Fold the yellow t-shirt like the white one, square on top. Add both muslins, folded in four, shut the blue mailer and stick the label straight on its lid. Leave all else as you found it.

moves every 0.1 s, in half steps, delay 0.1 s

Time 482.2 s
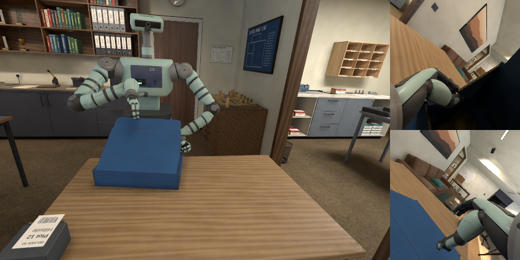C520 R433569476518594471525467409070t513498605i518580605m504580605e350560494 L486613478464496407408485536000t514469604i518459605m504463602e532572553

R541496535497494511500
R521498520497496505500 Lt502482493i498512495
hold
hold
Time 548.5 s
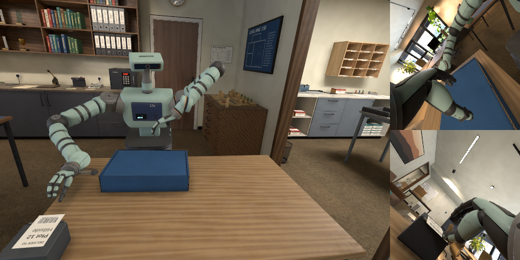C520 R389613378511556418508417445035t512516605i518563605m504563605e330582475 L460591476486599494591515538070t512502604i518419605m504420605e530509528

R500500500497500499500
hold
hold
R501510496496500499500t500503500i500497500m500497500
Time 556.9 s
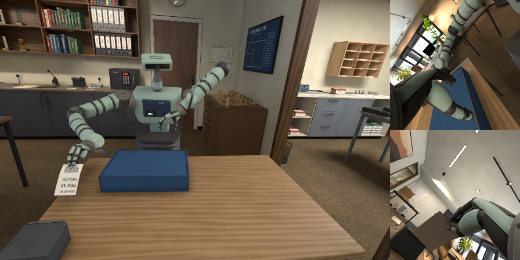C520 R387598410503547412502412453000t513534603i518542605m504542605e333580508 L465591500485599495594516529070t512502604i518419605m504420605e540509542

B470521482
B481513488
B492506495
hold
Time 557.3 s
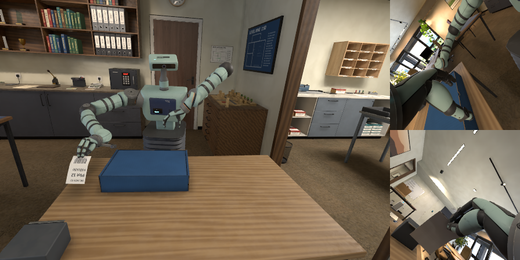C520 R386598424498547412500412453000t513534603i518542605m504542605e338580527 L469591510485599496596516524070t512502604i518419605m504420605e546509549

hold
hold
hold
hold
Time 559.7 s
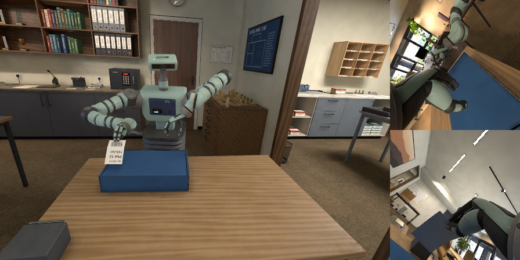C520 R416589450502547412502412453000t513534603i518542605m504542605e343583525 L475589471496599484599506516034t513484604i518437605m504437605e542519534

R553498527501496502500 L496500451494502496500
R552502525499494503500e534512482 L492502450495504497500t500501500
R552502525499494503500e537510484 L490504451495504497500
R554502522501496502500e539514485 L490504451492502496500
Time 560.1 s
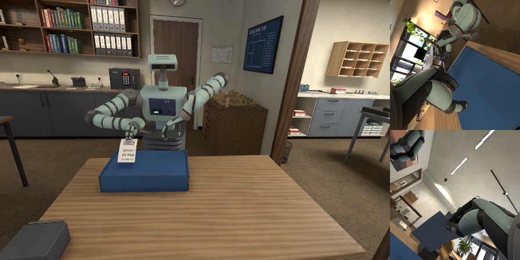C520 R427590455504547412505412453000t513534603i518542605m504542605e350587522 L474590459499598481599504513035t513484604i518437605m504436605e537523528

R554504522501496502500e544516486 L488504451492502496500
R554508522499496503500e544516486 L484506453494504496500
R556508522499496503500 L483506449494504496500
R554508518501496502500 L482506451493502498500
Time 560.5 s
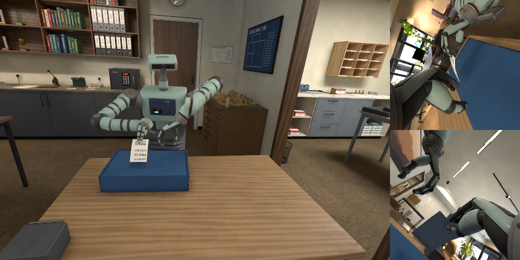C520 R440591459505547412507412454000t513534603i518542605m504542605e359591518 L472592448501597478599501510036t513485604i518437605m504436605e529528521

R544506513501496502500 L486506463495502497500
R533502510499496503500 L489504474495502497500
R517500507 L494498487
hold
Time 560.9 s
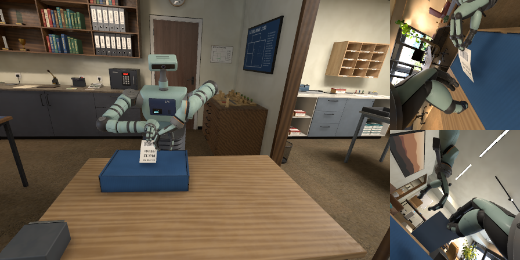C520 R449593462507547412510412454000t513534603i518542605m504542605e368594517 L469593440502597475600500509036t513485604i518437605m504436605e521534515

hold
hold
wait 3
R497496503t502511496m500497499 L499496504
hold
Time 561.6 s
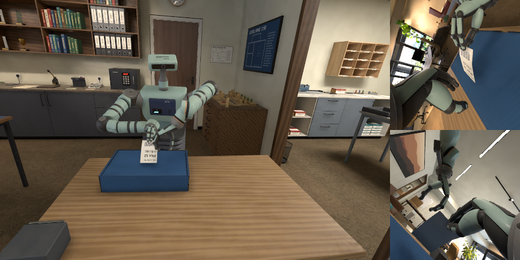C520 R449593462507547412510412454000t513534603i518542605m504542605e368594517 L469593439502597474600500509036t513485604i518437605m504436605e521534515

hold
hold
R499504503 L495500504
R497510503e498500501 L492500503
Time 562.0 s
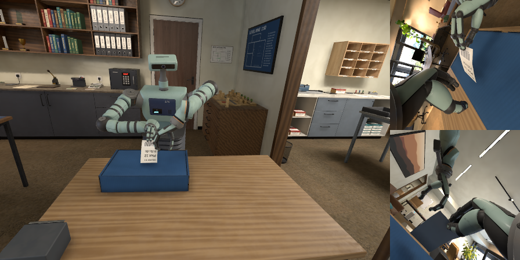C520 R448593462507547412510412454000t514534603i518542605m504542606e368594517 L469593440502597474600500509036t513485604i518437605m504436605e521534515

R495512504500502500500e498500501 L490500501500502500500
R494512502 L488500502
R496514501 L487502504500502500500
R499516503 L487504506
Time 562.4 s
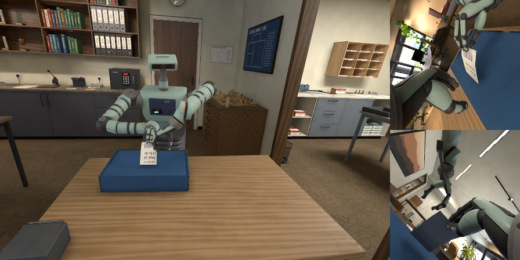C520 R448596462506547412510412454000t514534603i518542605m504542606e367595517 L467594439502597474600500508036t513485604i518437605m504436605e520535515

R501516508 L485506507
R500514513 L483506506
R499512515 L483506506
R499512515 L483506506
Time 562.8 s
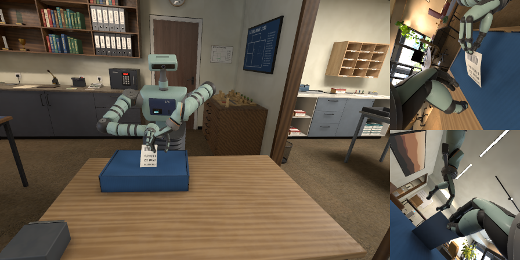C520 R448600463506547412510412454000t514534603i518542605m504542606e367598519 L464596440502597474600500507036t513485604i518437605m504436605e518535514

R498512513 L481510506
R498514513 L481512506
R498514513 L479512507
R500514513e501504502 L479512507
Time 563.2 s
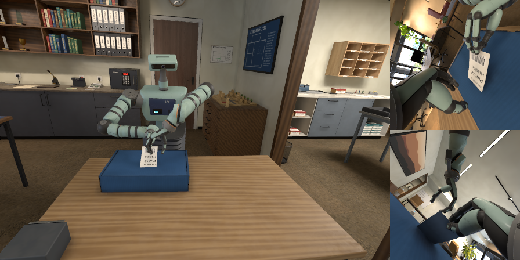C520 R447604466506547412510412454000t514534603i518542605m504542606e367601520 L460599440502597474600500507036t513485604i518437605m504436605e516536513

R499514511 L478516509
R499512509 L476518510
R499514509 L476520510
R501512508 L475520508
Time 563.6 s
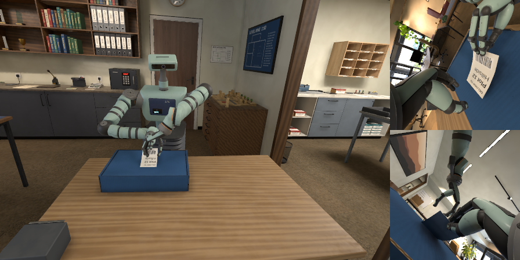C520 R447607468506547412510412454000t514534603i518542605m504542606e367602521 L455603442502597474600500507036t513485604i518437605m504436605e513538512

R500510506 L479518507
R500510506 L482518508
R500508506 L484520509
R499506504 L484518508
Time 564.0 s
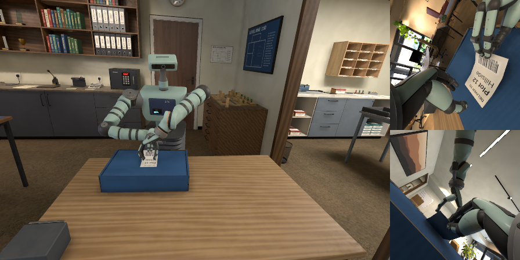C520 R447611469506547412510412454000t514534603i518542605m504542606e367604522 L450608443502597474600500507036t513485604i518437605m504436605e511540511

R499504504 L489510506
hold
hold
hold
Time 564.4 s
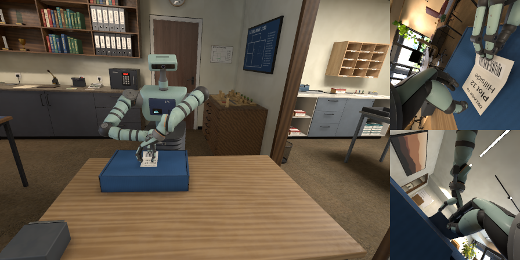C520 R447612469506547412510412454000t514534603i518542605m504542606e367605523 L448611443502597474600500507036t513485604i518437605m504436605e509542510

Rt501511496m500495498
hold
R501496502500502500500 L501502504503500501500
L503508503508500504500
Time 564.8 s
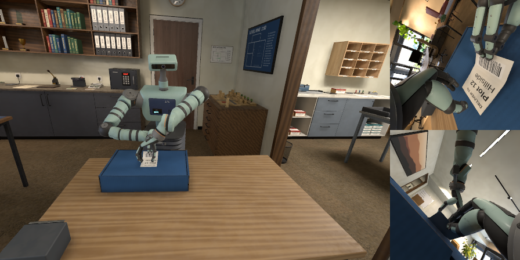C520 R447612469506547412510412454000t514534604i518542605m503542606e367605523 L448611443502597475600500507036t513485604i518437605m504436605e509542510

R503498501500502500500 L503510503510500505500
R503498501500502500500 L503510503508500506500
R503496503500504500500 L504510505508500504500
L504510505508500504500
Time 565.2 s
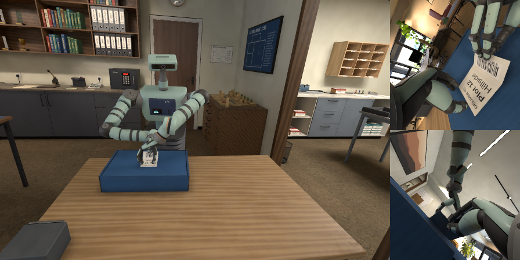C520 R447612469504547412509412453000t513534604i518542605m503542606e368606523 L448614444498598481600503507036t513485604i518437605m504436605e510545509

R503498503
hold
hold
hold
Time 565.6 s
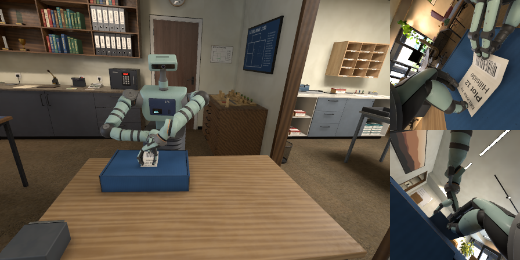C520 R448612469504547412508412453000t513534604i518542605m503542606e369607523 L448615444497599484600504507036t513485604i518437605m504436605e510548509

hold
hold
L501500502
L501508502
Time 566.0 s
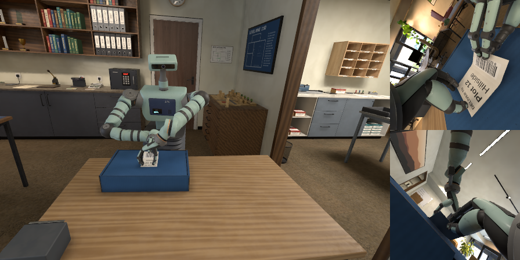C520 R448612469504547412508412453000t513534604i518542605m503542606e369607523 L448615444497599484600504507036t513485604i518437605m504436605e510548509

L501512504
L501512504
L501512504502502499500
L501508502
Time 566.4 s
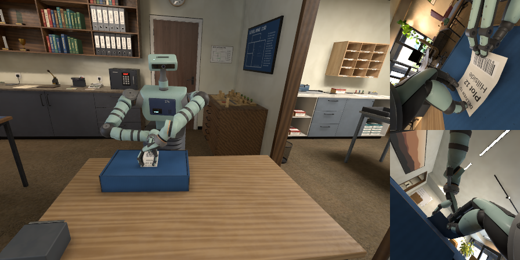C520 R448612470504547412508412454000t514534604i518542605m503542606e369607523 L449616444497599484600504507035t512484604i518437605m504436605e510549509

L501506502501500502500
Lt502501501
L501506502
Lt502501501
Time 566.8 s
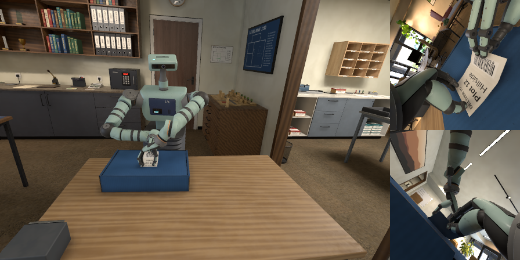C520 R448612469504547412508412453000t514534604i518542605m503542606e369607523 L449616444497599484600504507035t512484604i518437605m504436605e509549509

L501504502
Lt503502501
hold
hold
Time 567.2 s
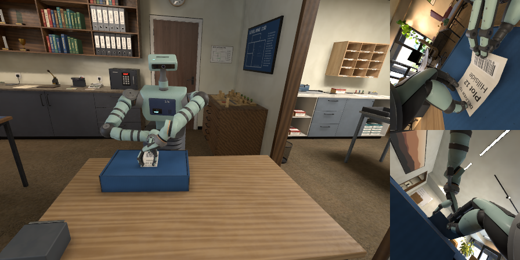C520 R448612469504547412508412453000t514534604i518542605m503542606e369607523 L449616444497599484600504507035t512484605i518437605m504436605e509549509

Rt500506498i500497499m500498499
Rt499500500i500499500m500499500 Lt503502500
Rt500499500i500501500m500501500
Rt500498500i500502500m500502500
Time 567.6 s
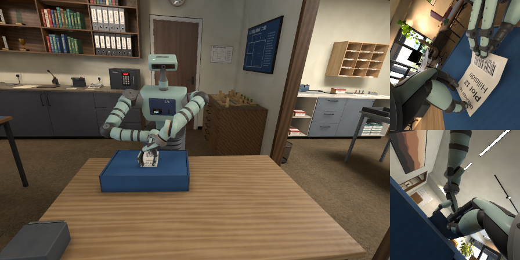C520 R448612469504547412508412453000t513533604i518543605m503542606e369607523 L449616444497599484600504507035t512484605i518437605m504436605e509549509

Rt500498500i500503500m500503500
Rt500497500i500503500m500503500
Rt500490500i500510500m500512499 Lt503502500
Rt499481500i500515500m500516499
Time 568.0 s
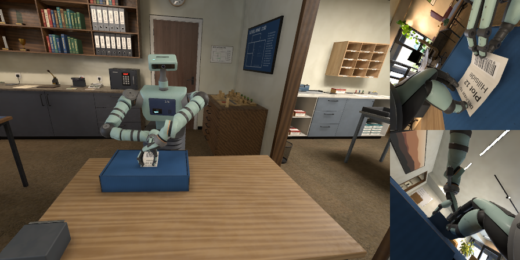C520 R448612469504547412508412453003t514530604i518546605m503545606e369607523 L449616444497599484600504507036t512485604i518437605m504436605e509549509

Rt499474499i500519500m500518499 Lt503503500
Rt499470498i500520500m500517500
Rt499468495i500519500m500519500 Lt503503501
Rt499464494i500517500m500517500
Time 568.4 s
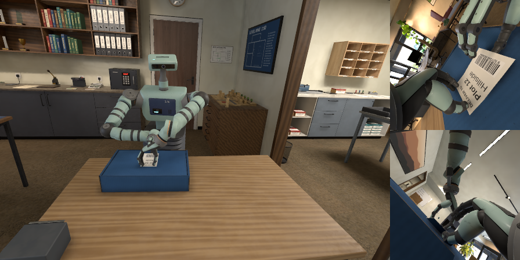C520 R448611469504547412508412454042t514512604i518567605m503566605e369607523 L449616444497599484600504507037t514486604i518437605m504436605e509549509

Rt500464493 Lt501501501
Rt499464491
Rt499463489
Rt499460486 Lt501500500
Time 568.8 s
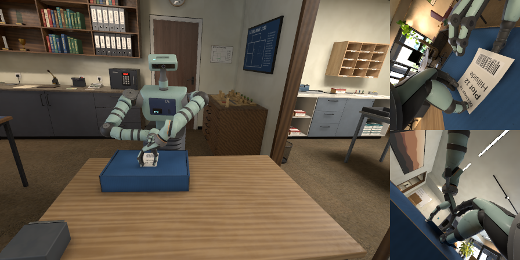C520 R448610469504546411508411454060t514508606i518580605m503580605e369606523 L449616444497599484600504507037t514486605i518437605m504436605e509549509

Rt499459486
R498512501t499459485
R499510503t499458485 Lt501500500
R497510505t499458484 Lt500499500
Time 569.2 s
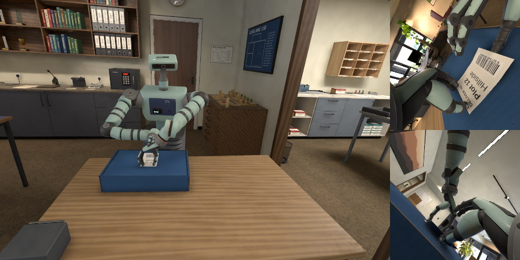C520 R448610469504546411508411454061t514507606i518581605m503580605e369606523 L449616445497599484600504507037t514486605i518437605m504436605e509549509

R497508511
R498506520t499459484e497504503
R496502527e495504504
R493498530t500461484 Lt499499500
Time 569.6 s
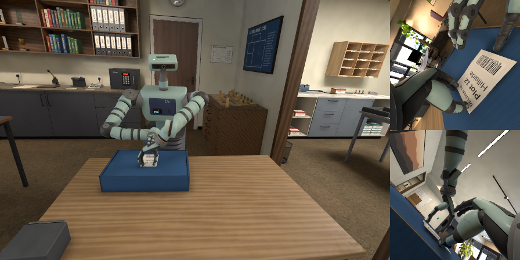C520 R447609472504546411508411455067t513501605i518581605m503580605e369606523 L449616444497599484600504507037t514486605i518437605m504436605e509549509

R489494529t500464484
R482488529
R477484525503498501500
R472480516504496501500t499477487 Lt498498500
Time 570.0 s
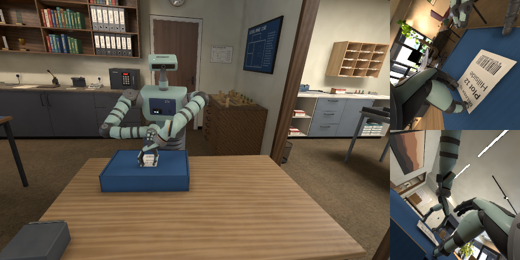C520 R444606478504547412508412454081t515485601i518581605m503580605e366608525 L449616444497599484600504507037t514486604i518437605m504436605e509549509

R467478509504496501500t498485491e463478502
R462476506504496501500t497490494e458472501
R459476503504496501500t498510504e453470505
R454476501504496501500t499518506e448468509
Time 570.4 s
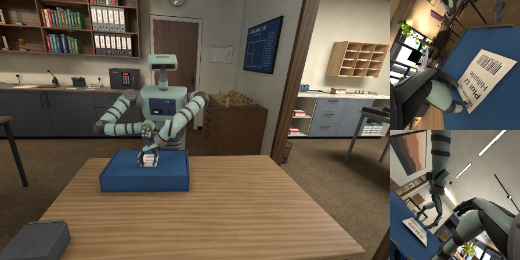C520 R437601480507550414510414451081t514477598i518581605m503580605e358604525 L449616444497599484600504507036t513485604i518437605m504436605e509549509

R449476500504496501500t499520506e443462513
R444478497506496500500e439456518
R439480495t500508502e434450524
R437480494504496501500e432444531
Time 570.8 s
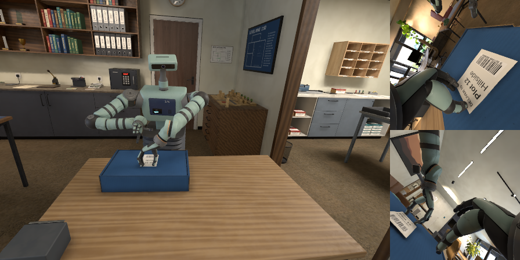C520 R425597479509553416512416448073t512495604i518581605m503580605e345596528 L449616444497599484600504507035t512484604i518437605m504436605e510549509

R441484494504496501500e439446533
R453488497e453456528
R470492497502500499500
R487496498 Lt501500500
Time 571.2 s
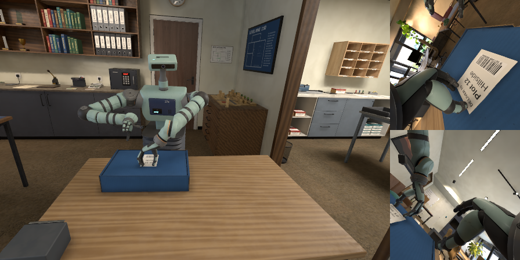C520 R413594478511555417513417446070t513498604i518581605m503580605e332585535 L449616444497599484600504507036t512485604i518437605m504436605e510549509

hold
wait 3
Lt501500501
R504498501
hold
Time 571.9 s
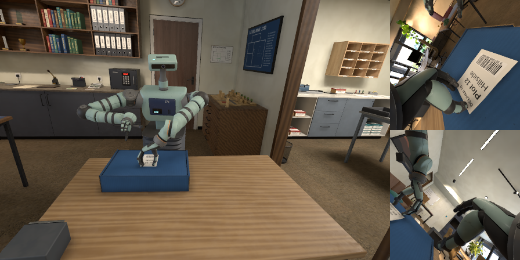C520 R413594478511556418513417445071t513498604i518581605m503580605e330583536 L449616444497599484600504507036t512485604i518437605m504436605e509549509

R502498499 Lt502500500
hold
hold
hold
L499506504502500499500
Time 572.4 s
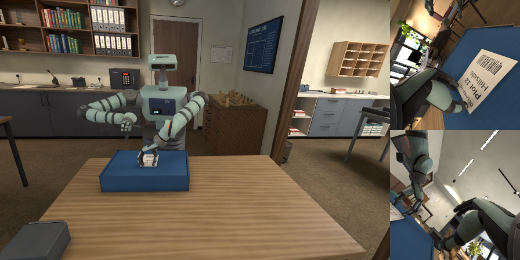C520 R413594478511556418513417445071t513498604i518581605m503580605e331583536 L449616444497599484600504507036t512485604i518437605m504436605e509549509

L500506506505500496500
L500506506505500496500t503500500
L500504506505500496500
L500506513
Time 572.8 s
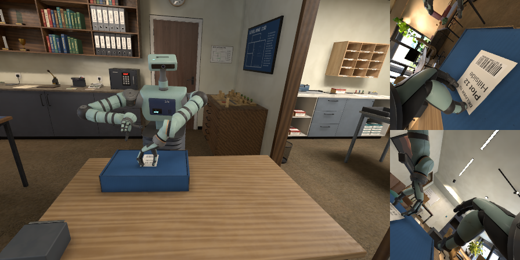C520 R413594477511556418513417445071t513498604i518581605m503580605e331583536 L448616445500599487600501507036t511485604i517437605m504436605e508549509

L498506520504500499500t503500501
L499506522i501499501
L498508520504500499500
Lt503500500
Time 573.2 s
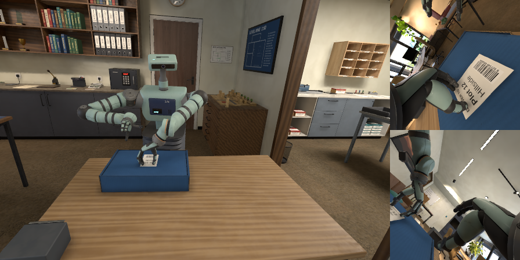C520 R413594478511556418513417445071t513498604i518581605m503580605e331583536 L448616447501599489600500507036t512485605i517437605m504436605e508547509

L501508508
Li502498501
hold
L504508505t502499499i502497500
L503508509t501499500
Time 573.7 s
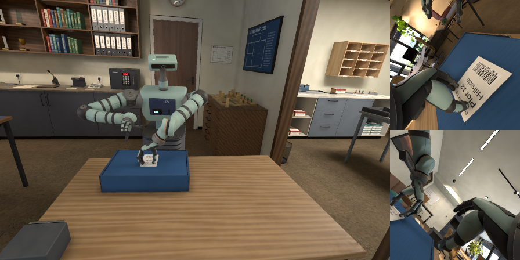C520 R413594478511556418513417445071t513498604i518581605m503580605e331583536 L447616448501599490600500507036t514485605i518437606m504436605e508547509

L503508516t499500500
L502506518500502500500t498500500
L501508521
L502508520
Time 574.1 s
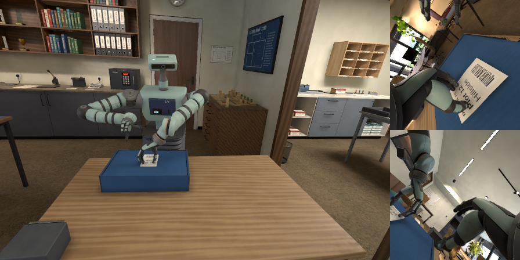C520 R413594477511556418513417445071t513498604i518581605m503580605e331583536 L448617450500599490600501507036t512484604i518436605m504436605e510545509

L502508520500500500500
L501508521i501500501
L501508523t501501500
L501508523
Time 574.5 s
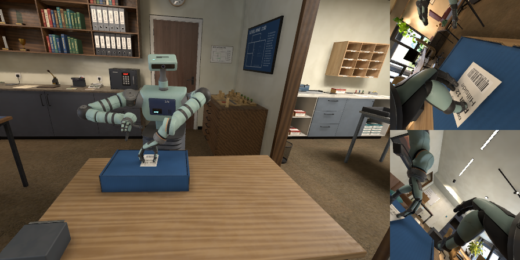C520 R413594478511556418513417445071t513498604i518581605m503580605e331583536 L447616453499599489600502507036t511485604i518435605m504436605e512543510

L501508521i501501500
L501508521t502500500
L501508521
L501508521t503500501
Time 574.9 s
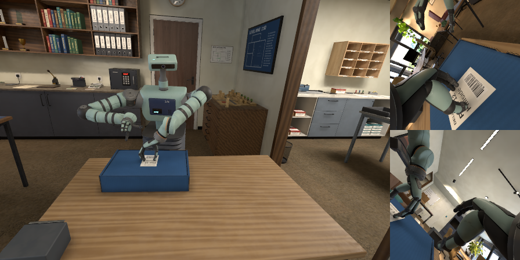C520 R413594478511556418513417445071t513498604i518581605m503580605e331583536 L447617457499599489600502507037t511486604i518436605m504436605e514541511

L502508520
L503508522
L501508523
L501508521t505500500
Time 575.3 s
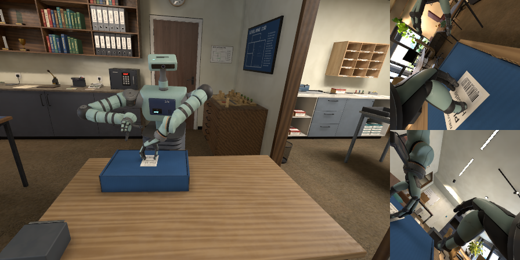C520 R413594478511556418513417445071t513498604i518581605m503580605e331583536 L447617461500599489600501507036t510485605i518436605m504436605e515539512

L501508521t506500500
L501508521
L501506521t506500500
L501506521
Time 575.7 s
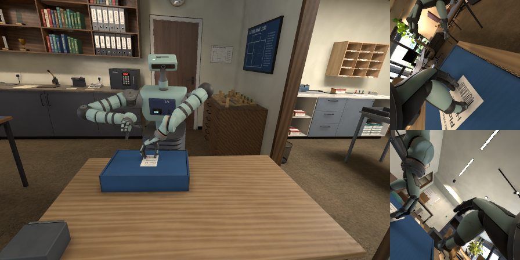C520 R413594478511556418513417445071t513498604i518581605m503580605e331583536 L447617464500599489600501507036t512485605i518437605m504436605e516537513

L502508520t505499500
hold
L501506508
hold
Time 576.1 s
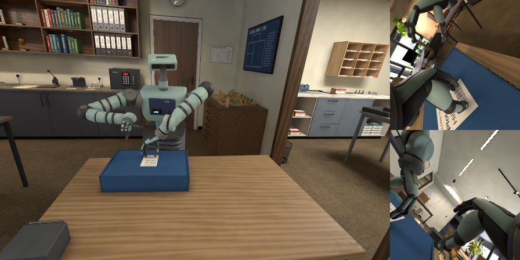C520 R413594478511556418513417445071t513498604i518581605m503580605e331583536 L447617467500599489600501507036t514485604i518436605m504436605e516535513

hold
Lt502500501
hold
Lt502500500
Lt502500500
L501496502t502502500i500497501m500498500
L503488503t501509500i500490500m500492500
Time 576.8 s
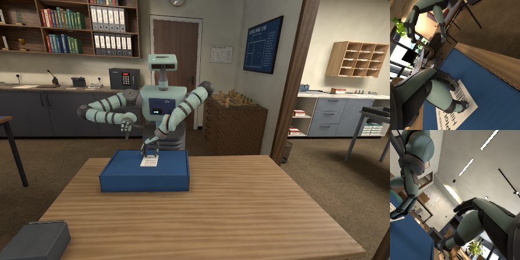C520 R413594478511556418513417445071t513498604i518581605m503580605e331583536 L446617467500599489600501507036t514485605i518437605m504436605e516535513

L503478503t500515500i500485500m500487500
L506464504t498515500i499485500m500485500
L508452504i499491500
L511450503499498503500
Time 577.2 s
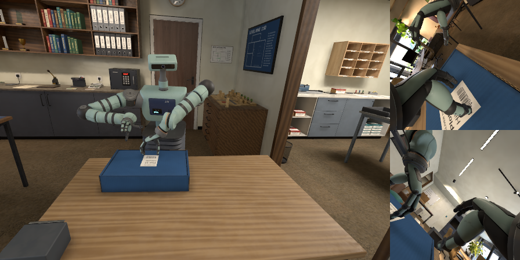C520 R413594477511556418513417445071t513498604i518581605m503580605e331583536 L447613467500599489600501507061t515497605i518423606m504425606e517532515

L517454501497496503500i500500499
L525458500497494503500t499500500
L531458498
L537460496498496501500
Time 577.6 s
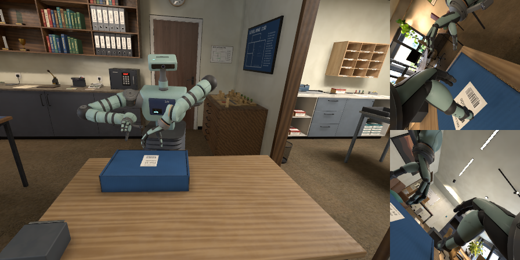C520 R413594477511556418513417445071t513498604i518581605m503580605e331583536 L450603467498599487600503510070t513502605i518420605m503419606e521527519

L542462494496496501500
L548464493497496503500
L554466491497496503500
L560470491498496501500
